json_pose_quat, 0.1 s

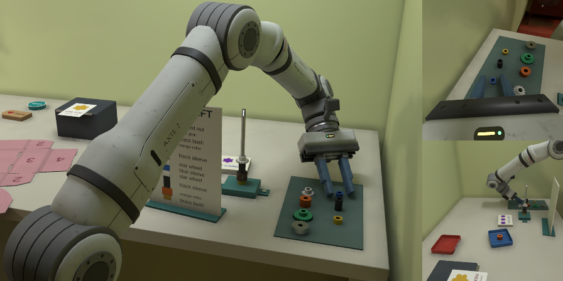R 593 -169 21, -55 -54 -64, -70 72 0, 32. Camera -267 -440 483, 77 51 -38, 56 -83 0
{"arm": {"position": [0.593, -0.169, 0.021], "rotation": [0.393, 0.342, -0.839, 0.160], "gripper": 0.032}}

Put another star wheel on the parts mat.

{"arm": {"position": [0.592, -0.169, 0.021], "gripper": 0.036}}
